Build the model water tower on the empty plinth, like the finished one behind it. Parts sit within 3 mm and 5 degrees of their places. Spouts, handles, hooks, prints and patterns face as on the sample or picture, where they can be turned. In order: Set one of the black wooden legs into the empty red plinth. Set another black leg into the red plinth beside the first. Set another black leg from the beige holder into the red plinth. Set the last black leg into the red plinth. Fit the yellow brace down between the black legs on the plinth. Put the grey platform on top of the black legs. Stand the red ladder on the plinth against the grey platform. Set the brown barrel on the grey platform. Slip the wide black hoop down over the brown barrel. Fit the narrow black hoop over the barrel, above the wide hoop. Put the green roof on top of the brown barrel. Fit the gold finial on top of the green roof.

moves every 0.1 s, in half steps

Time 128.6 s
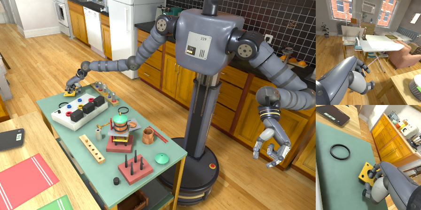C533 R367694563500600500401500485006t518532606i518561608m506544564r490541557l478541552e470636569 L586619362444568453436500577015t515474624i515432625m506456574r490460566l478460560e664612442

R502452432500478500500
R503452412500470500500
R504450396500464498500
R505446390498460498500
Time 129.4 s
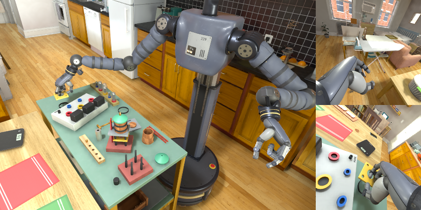C533 R370672522500600501420500439006t518532606i518561608m506544563r490542556l478541551e463632560 L587619362444568453436500577015t515474624i515432625m506456574r490460566l478460560e664612442

R525456389498462500500
R535460390498462498500
R543466390498462498500
R553472393498462500500
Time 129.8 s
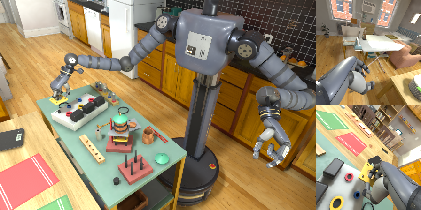C533 R377663498500600500441501419006t518532606i518561608m506544563r490542556l478541551e460630551 L587619362444568453436500577015t515474624i515432625m506456574r490460566l478460560e664612442

R560478395498464500500
R568484400498464500500
R576490404500466500500e517510457
R582496409500466500500e521512457
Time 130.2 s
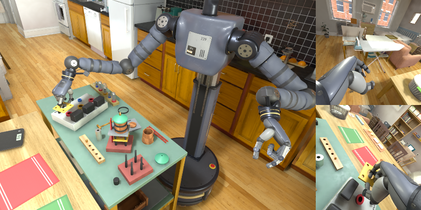C533 R392660477500600500464500407006t518532606i518561608m506544563r490542556l478541551e462631542 L587619362444568453436500577015t515474624i515432625m506456574r490460566l478460560e664612442

R585498411498468498500e520512459
R585498413498468498500
R585500413500468500500
R585500413500466500500
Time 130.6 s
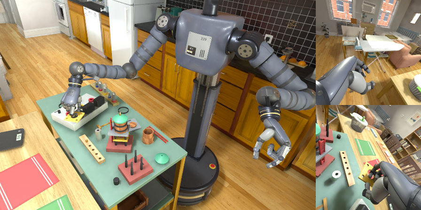C533 R411660458500600500487500401006t518532606i518561608m506544563r490542556l478541551e466633534 L587619362444568453436500577015t515474624i515432625m506456574r490460566l478460560e664612442

R587500413498466498500
R587500413498468498500
R587500413500468500500
R585498413500468500500
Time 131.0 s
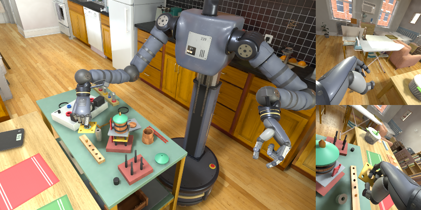C533 R430660440500600500512500401006t518532606i518561608m506544563r490542556l478541551e470632523 L587619362444568453436500577015t515474624i515432625m506456574r490460566l478460560e664612442

R587498413498468500500e499476456
R589500415498468500500e482466467
R589502421500468500500e478460467
R593502425500470498500e497468454
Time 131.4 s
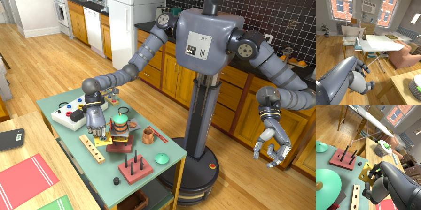C533 R449660422500600501536501407006t518532606i518561608m506544563r490542556l478541551e468625514 L587619362444568453436500577015t515474624i515432625m506456574r490460566l478460560e664612442

R596504432498470498500
R595506448498472498500
R588508473498478500500
R568520494498484500500
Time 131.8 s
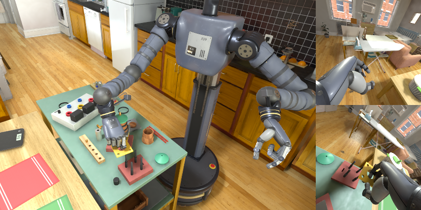C533 R471662411500600500555500416006t518532606i518561608m506544563r490542556l478541551e475624506 L587620362444568453436500577015t515474624i515432625m506456574r490460566l478460560e664612442

R546538503500490500500
R526544504500494498500
R510538503
R502522500
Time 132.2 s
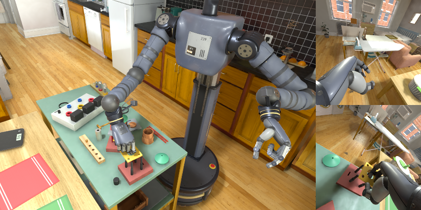C533 R476670412501600500558500419006t518532606i518561608m506544563r490542556l478541551e477627506 L587619362444568453436500577015t515474624i515432625m506456574r490460566l478460560e664612442

R500510500
Rt499504499m500501499r500501500
hold
hold
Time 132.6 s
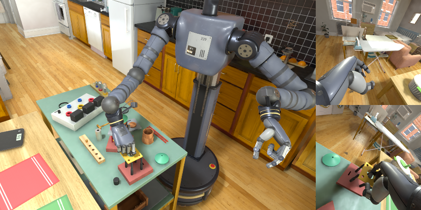C533 R476670412501600500558499418007t518531607i518561608m506545562r490542556l478541551e478627506 L587619362444568453436500577015t515474624i515432625m506456574r490460566l478460560e664612442

R500502502500498500500
R502502502498496498500
R502504502498494498500
R502504502
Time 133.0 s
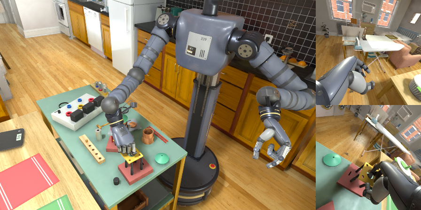C533 R476671412502600499560498420007t517531607i518561608m506545562r490543556l478541551e478627506 L587619362444568453436500577015t515474624i515432625m506456574r490460566l478460560e664612442

R502504502500496500500
R500506502
R500506500
R500506500
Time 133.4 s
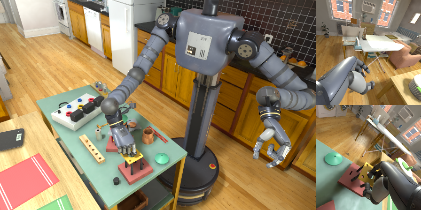C533 R476672412502600499561498421007t517531607i518561608m506545562r490543556l478541551e478627506 L587619362444568453436500577015t515474624i515432625m506456574r490460566l478460560e664612442

hold
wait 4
R500502500t501509496i502490495m500499502r500500501
Rm500499501
R500500500t500503499i500497499m500500501r500500499
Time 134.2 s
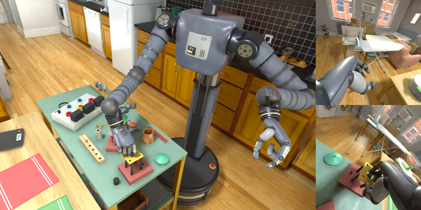C533 R476672412502600499561498421006t518531607i519561608m506545564r490542557l478541551e478627506 L587619362444568453436500577015t515474624i515432625m506456574r490460566l478460560e664612442

Rt499499500i499501500m500501499r500500499
Rt499497501i499503500
Rt500496501i500504500
Rt500496500i500504500
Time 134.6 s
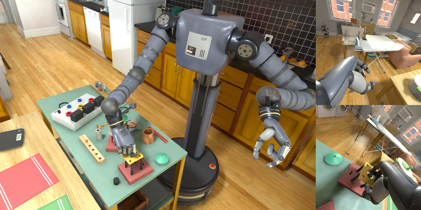C533 R476672412502600499561498421012t517528608i518564608m506546563r490542556l478541551e478627506 L587619362444568453436500577015t515474624i515432625m506456574r490460566l478460560e664612442

Rt500498499i500503500m500499503r500499502l500499502
Rm500499505r500497503l501497503
Ri499501500m500500506r500499506l500498505
Rm500500506r500499504l500499503
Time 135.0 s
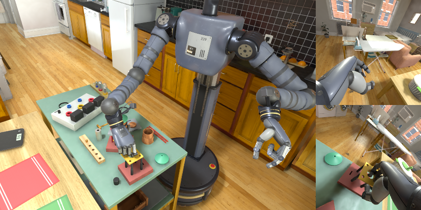C533 R476672412502600499561498421014t517527607i517567608m506545568r490540561l478539555e478627506 L587619362444568453436500577015t515474624i515432625m506456574r490460566l478460560e664612442

Rm500500505l500500502
Rm500499504r500500502l501500502
Rm500499503r500500502
Rr500500502l501500502
R500490502r500500502l500500502
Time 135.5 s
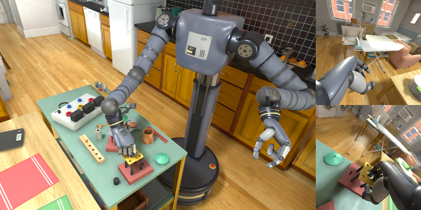C533 R476672412502600499561498421014t517527607i517567608m506544574r490540564l479539558e478627506 L587619362444568453436500577015t515474624i515432625m506456574r490460566l478460560e664612442

R500478502r500500502
R498462500
R498450500
R498436500
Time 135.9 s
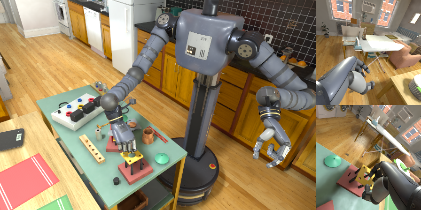C533 R476665412502600499561498421014t517527607i517567608m506543574r490540566l478539559e476626506 L587619362444568453436500577015t515474624i515432625m506456574r490460566l478460560e664612442

R498426502
R498422502
R498428500
R498446500
